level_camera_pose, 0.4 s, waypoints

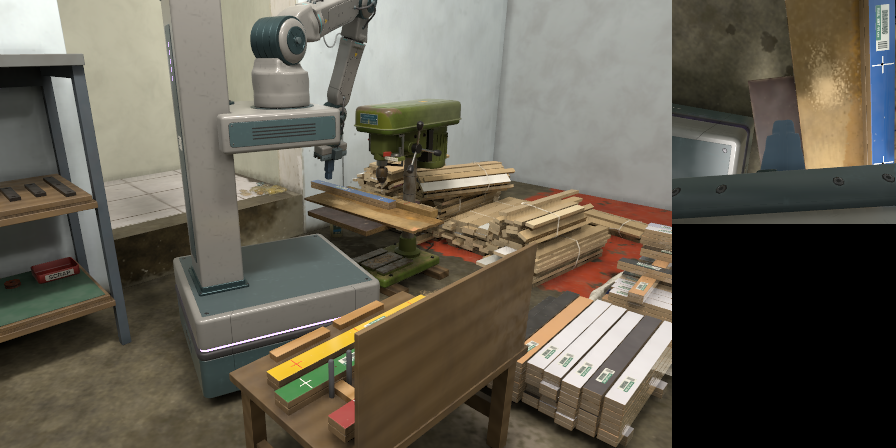R -32 407 1691, -9 98 20, 76 -6 64, 0. Base. Camera 831, 0 33 94, 100 1 0
R492602673491598520576494564000 B500500500

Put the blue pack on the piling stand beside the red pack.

R487606695500599511571492570001
